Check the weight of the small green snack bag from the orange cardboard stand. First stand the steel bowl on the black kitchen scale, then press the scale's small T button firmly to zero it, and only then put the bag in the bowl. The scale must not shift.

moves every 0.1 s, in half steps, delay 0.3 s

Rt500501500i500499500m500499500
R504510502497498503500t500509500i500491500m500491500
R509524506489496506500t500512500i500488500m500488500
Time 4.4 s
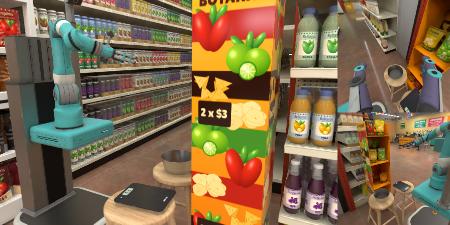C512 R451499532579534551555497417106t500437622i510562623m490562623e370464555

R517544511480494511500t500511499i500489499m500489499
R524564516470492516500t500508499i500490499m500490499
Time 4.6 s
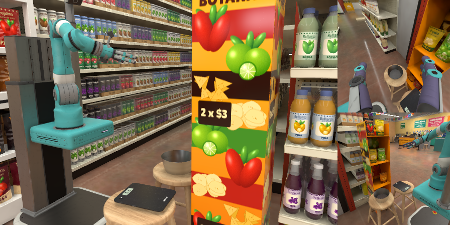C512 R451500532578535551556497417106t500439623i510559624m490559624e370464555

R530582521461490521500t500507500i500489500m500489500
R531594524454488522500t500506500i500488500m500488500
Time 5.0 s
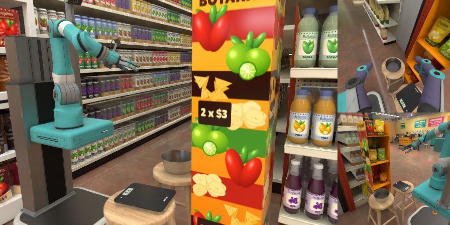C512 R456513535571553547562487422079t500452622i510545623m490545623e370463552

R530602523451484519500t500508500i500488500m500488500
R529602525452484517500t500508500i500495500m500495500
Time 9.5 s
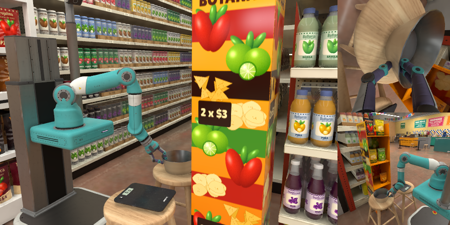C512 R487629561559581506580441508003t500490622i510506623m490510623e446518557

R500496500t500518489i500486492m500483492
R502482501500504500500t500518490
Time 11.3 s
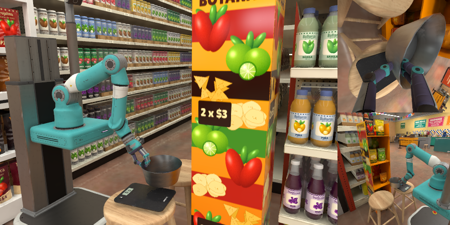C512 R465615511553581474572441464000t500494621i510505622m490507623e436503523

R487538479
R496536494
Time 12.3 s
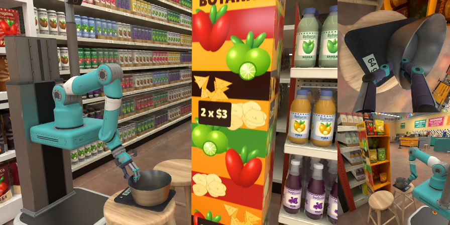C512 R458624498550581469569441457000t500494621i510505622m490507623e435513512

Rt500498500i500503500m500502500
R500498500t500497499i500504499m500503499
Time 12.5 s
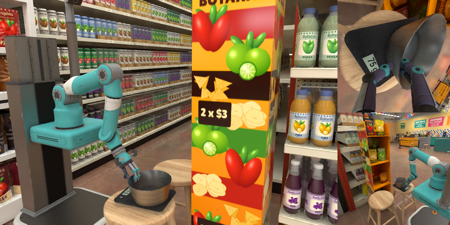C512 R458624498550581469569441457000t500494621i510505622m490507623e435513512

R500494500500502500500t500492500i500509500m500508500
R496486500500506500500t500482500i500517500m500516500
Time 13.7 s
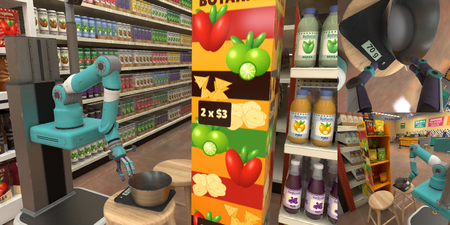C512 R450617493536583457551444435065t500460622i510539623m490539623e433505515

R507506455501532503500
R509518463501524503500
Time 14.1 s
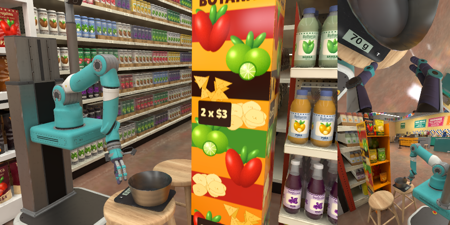C512 R446617484522584451534446423065t500460622i510539623m490539623e431504513

R503532493
R501520498
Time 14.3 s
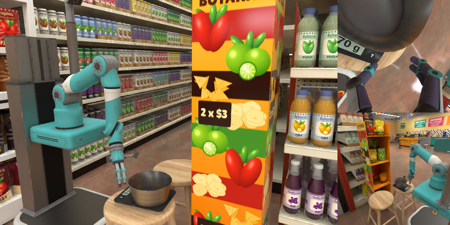C512 R447619480517585450526447420065t500460622i510539623m490539623e431506512

R500508500500500500500
hold
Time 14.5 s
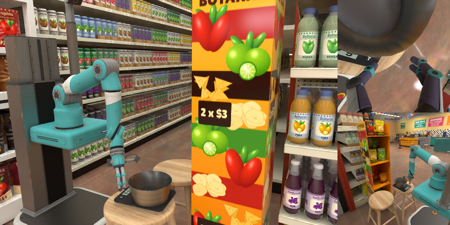C512 R447623477515585449524447419065t500460622i510539623m490539623e432509510

hold
hold
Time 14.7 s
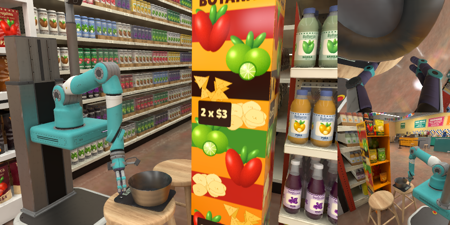C512 R447625477515585449524447419065t500460622i510539623m490539623e433512510

R500510500
R498520499
R498522499
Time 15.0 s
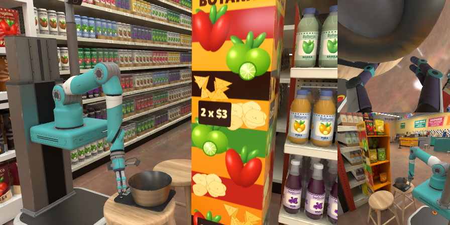C512 R448625477515585449524447419065t500460622i510539623m490539623e433512510

R500518500
R500518500
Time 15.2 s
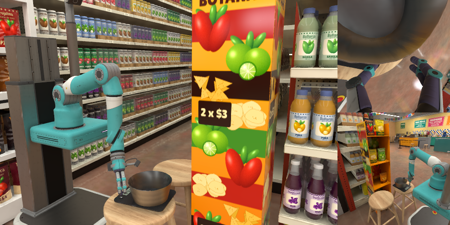C512 R448627477515585449524447419065t500460622i510540623m490539623e433512509

R500518500t500499500
R501516498t500497501
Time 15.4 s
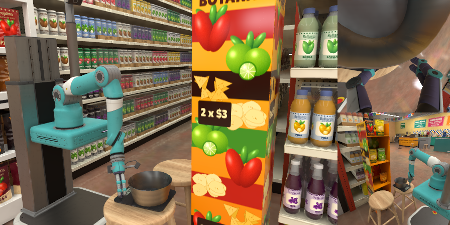C512 R447629477515585449524447419065t500460622i510539623m490539623e434515509

Rt500495501
Rt500492502
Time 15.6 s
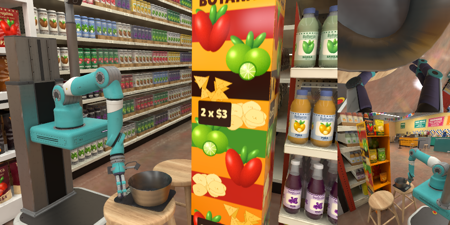C512 R447630477515585450524447419062t500463621i510539623m490539623e434516509

Rt500491502
Rt500490502
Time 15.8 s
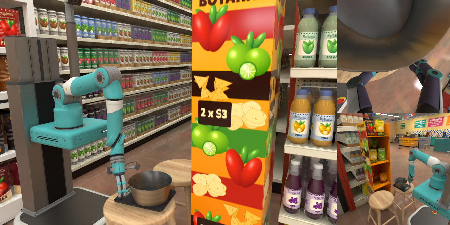C512 R447630478515585450524448418060t500465621i510539623m490539623e434516509

R502506494t500489501e504508500
R502494494t500488501e504496500
R502478494t500487500e504480500
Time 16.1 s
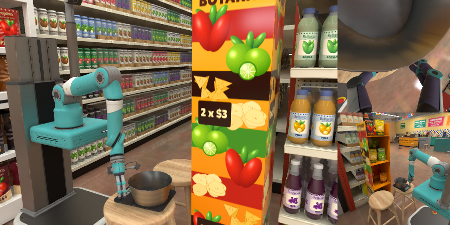C512 R447630478515586451524448418060t500465621i510539623m490539623e434516509

R501460498e502462501
R500448500t500498500e499450502
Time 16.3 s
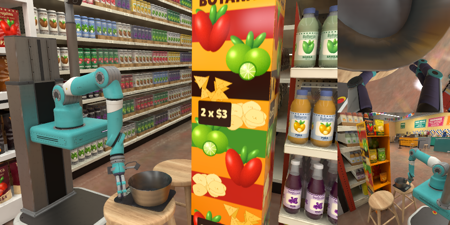C512 R447630477515586450524448418062t500463622i510539623m490539623e434515508

R500448500t500505500e499450502
R500454500t500507500e500456500
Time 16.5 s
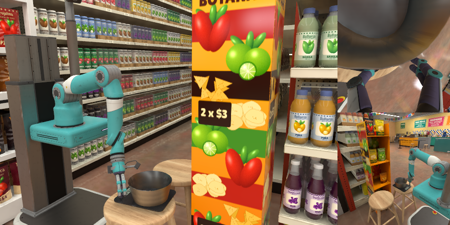C512 R447628477515585450524448418069t500456623i510539623m490539623e434514508

R500458500e500458500
R500460500e500460500
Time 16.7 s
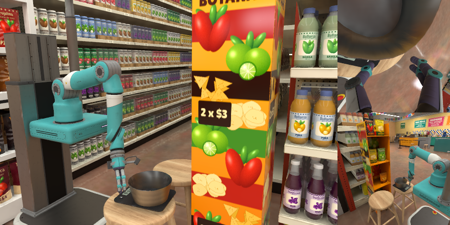C512 R447621477515585449524447419072t500453623i510540623m490539623e434506509

R500462500e500462500
R500462500e500462500
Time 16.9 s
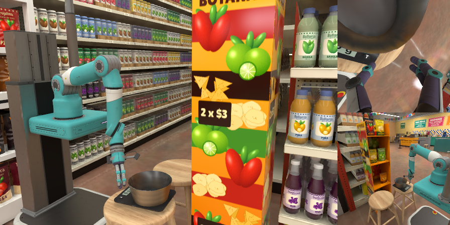C512 R447617477515585449524447419068t500457623i510540623m490539623e434503509

R500462500e500462500
R500462500e500462500
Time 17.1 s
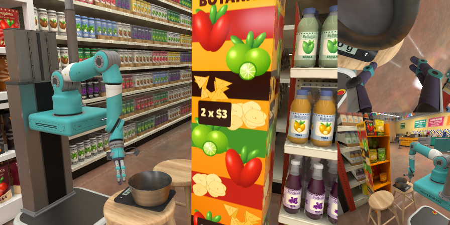C512 R447612477515585449524447419066t500459622i510540623m490539623e434497509

R500462500e500462500
R500462500e500462500
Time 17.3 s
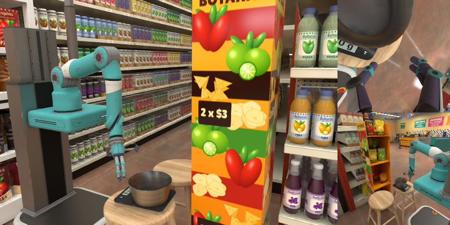C512 R447609477515585449524447419066t500459622i510539623m490539623e434495509

R500464500e500464500
R500470500e503470499
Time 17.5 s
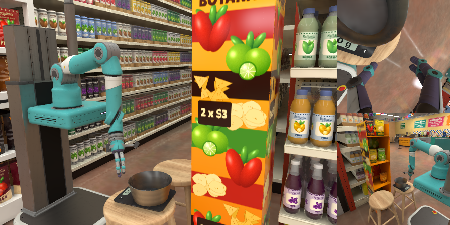C512 R447605477515585449524447419066t500459622i510539623m490539623e434491509

R500482500e503482497
hold
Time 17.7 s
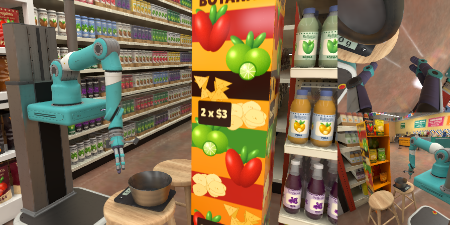C512 R447601477515585449524447419066t500459622i510540623m490539623e434487509

hold
hold
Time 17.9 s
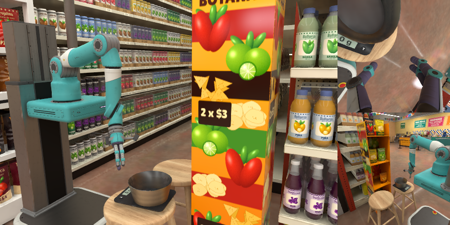C512 R447597477515585449524447419066t500459622i510539623m490539623e434484509

hold
hold
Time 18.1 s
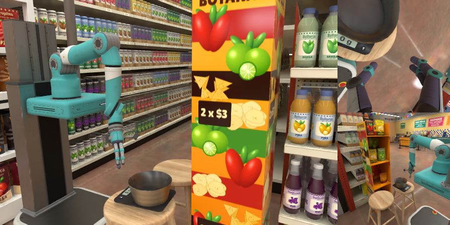C512 R447597477515585449524447419066t500459622i510540623m490539623e435483508

R512486503501496498500i500498500m500499500
R526472506500492496500t500505500i500495500m500495500
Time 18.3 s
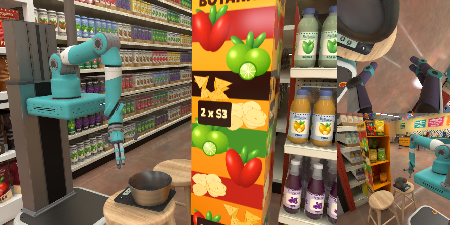C512 R447597477515585449524447419066t500459622i510540623m490539623e435483508

R540454512499486491500t500501500i500498500m500499500
R553440517501480487500t500506500i500495500m500495500
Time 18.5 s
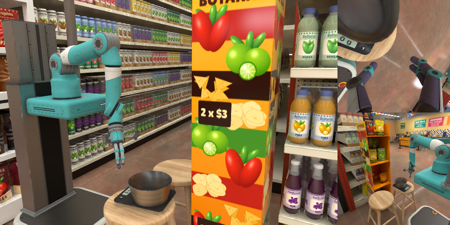C512 R447597477515585449524447419066t500459622i510539623m490539623e435483508

R565428520502474486500t500499500i500502500m500502500
R572422520502472486500i500502500m500502500
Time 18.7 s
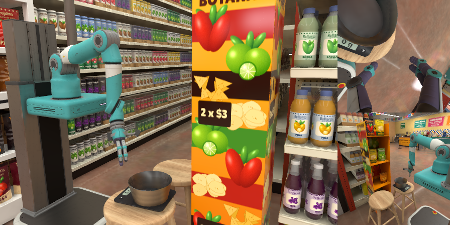C512 R451593478519584450526446420062t500461622i510537623m490537623e434481509

R573418521500470483500
R573418521500470483500
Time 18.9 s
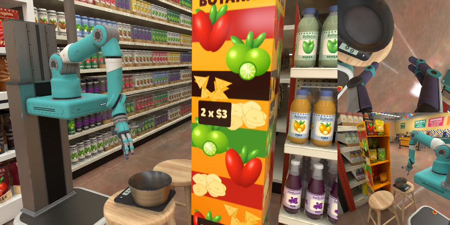C512 R457586480527583452530445422058t500463622i510536623m490536623e434475512

R573418521500470485500
R573418521499470487500
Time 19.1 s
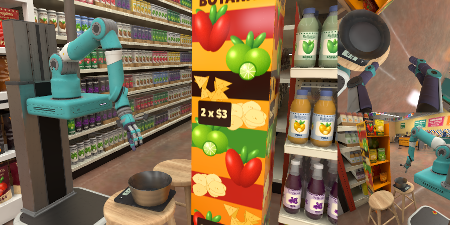C512 R465578482536582455535444425062t500461622i510537623m490537623e432469514

R573420521498470488500
R576420520497470490500
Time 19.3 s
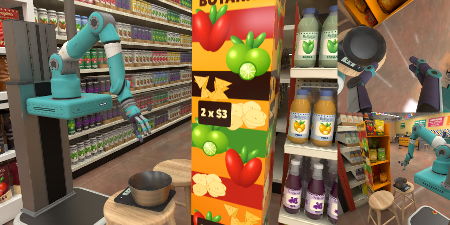C512 R473569485546579460539441429063t500461622i510538623m490538623e429463517

R576420520496472494500
R575418522493474497500
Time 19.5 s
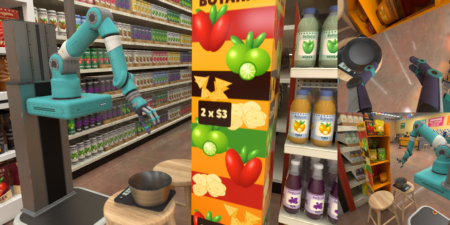C512 R481560487553577465544439434063t500461622i510538623m490538623e427458519

R575418524490476498500
R575418524489478500500
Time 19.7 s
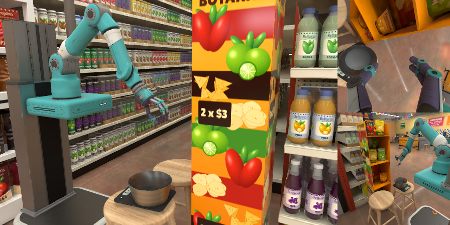C512 R489552489559575470549437440063t500461622i510538623m490538623e425454522

R576418520487482499500
R576418520486486498500
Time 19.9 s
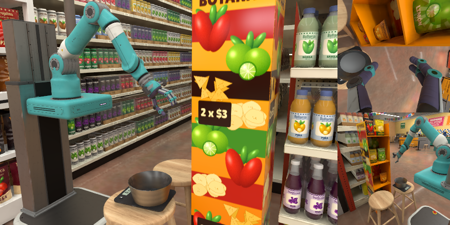C512 R497543491562574473554435446063t500461622i510538623m490538623e423452524

R576418516484490498500
R573418510483494495500
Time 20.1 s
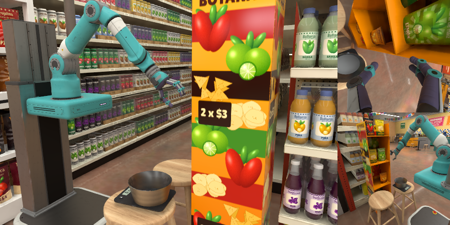C512 R505535494564573474558433453063t500461622i510538623m490538623e423450527

R565424500483500495500
R556434495485502494500
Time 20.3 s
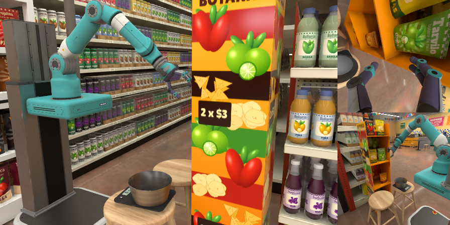C512 R513526496565571473559430460063t500461622i510538623m490538623e424450529

R542448491488504493500
R528466490491504494500
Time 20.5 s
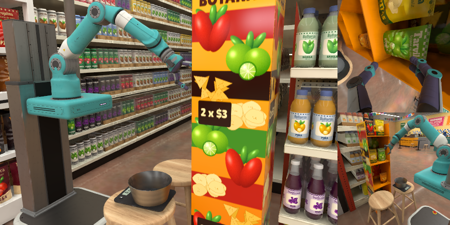C512 R520518497567568470559427465063t500461622i510538623m490538623e425450531

R514480493
hold
